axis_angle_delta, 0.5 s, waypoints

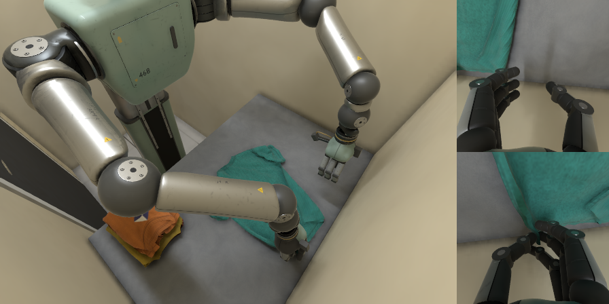R 706 -68 60, 34 7 -94, -1 100 7, 0, tips 0 -2 144, 23 13 144, 0 15 149, -23 -8 143. L 670 224 127, 18 -8 -98, 3 100 -7, 45, tips 0 32 145, 23 -30 147, 0 -31 147, -23 -30 147. Base. Camera 650 -291 785, -38 42 -82, 76 65 -2

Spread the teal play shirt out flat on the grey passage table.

right position: -0.9 3.8 -0.1; rotation: -0.45 -0.55 0.70 4.1; thumb: 0.0 1.1 -0.6; index: 0.0 0.0 0.0; middle: 0.0 -1.6 -0.6; ring: 0.0 0.0 0.0
left position: 0.0 0.0 0.0; gripper: 4.4; thumb: 0.0 0.0 0.0; index: 0.0 0.0 0.0; middle: 0.0 0.0 0.0; ring: 0.0 0.0 0.0
base: 0.0 0.0 0.0
